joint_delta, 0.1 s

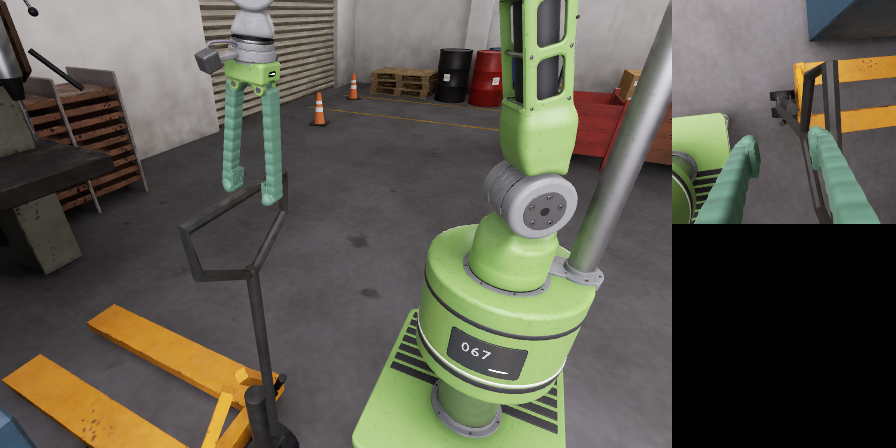R joints 59 8 97 -4 68 -60, 320 -453 1235, 1 -14 -99, 4 -99 14, 60. Torso joints 21. Camera 799 -40 1515, -77 -39 -51, -45 89 0

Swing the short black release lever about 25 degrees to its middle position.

R508454611524410481500
